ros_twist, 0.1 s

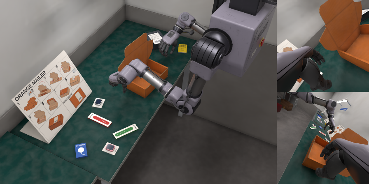R 431 -201 923, 4 17 -99, 22 96 17, 36, tips 15 21 124, 23 72 125, 5 72 125, -13 72 121, -34 73 109. L 502 190 913, 5 -7 -100, -93 36 -7, 58, tips 15 -10 124, 24 -84 125, 5 -83 125, -11 -40 66, -27 -38 60. Base. Camera -282 1145 2112, 40 -58 -71, -82 -57 0

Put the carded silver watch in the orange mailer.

right_twist: {linear: {x: 0.000, y: 0.000, z: 0.000}, angular: {x: 0.00, y: 0.00, z: 0.00}}
right_gripper: {position: 0.036}
right_thumb: {thumb_x: 0.000, thumb_y: 0.000, thumb_z: 0.000}
right_index: {index_x: 0.000, index_y: 0.000, index_z: 0.000}
right_middle: {middle_x: 0.000, middle_y: 0.000, middle_z: 0.000}
right_ring: {ring_x: 0.000, ring_y: 0.000, ring_z: 0.000}
right_little: {little_x: 0.000, little_y: 0.000, little_z: 0.000}
left_twist: {linear: {x: 0.092, y: 0.072, z: -0.067}, angular: {x: 0.05, y: 0.05, z: 0.74}}
left_gripper: {position: 0.058}
left_thumb: {thumb_x: 0.000, thumb_y: 0.000, thumb_z: 0.000}
left_index: {index_x: 0.000, index_y: 0.000, index_z: 0.000}
left_middle: {middle_x: 0.000, middle_y: 0.000, middle_z: 0.000}
left_ring: {ring_x: 0.000, ring_y: 0.000, ring_z: 0.000}
left_little: {little_x: 0.000, little_y: 0.000, little_z: 0.000}
cmd_vel: {linear: {x: 0.000, y: 0.000}, angular: {z: 0.00}}
